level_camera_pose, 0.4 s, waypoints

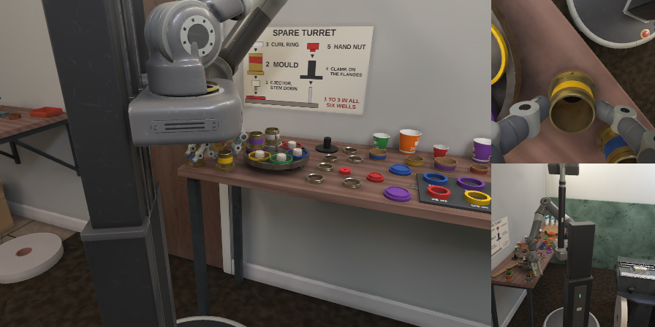R -76 400 1052, 0 100 0, -92 0 -40, 44, tips 0 -36 175, 30 111 168, 0 31 178, -30 117 164. Base. Camera 458, -1 39 92, 100 1 0
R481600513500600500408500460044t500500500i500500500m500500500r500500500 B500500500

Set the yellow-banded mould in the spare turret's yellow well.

R486582513500600500409500460029t500530490i500496503m500458481r500490507
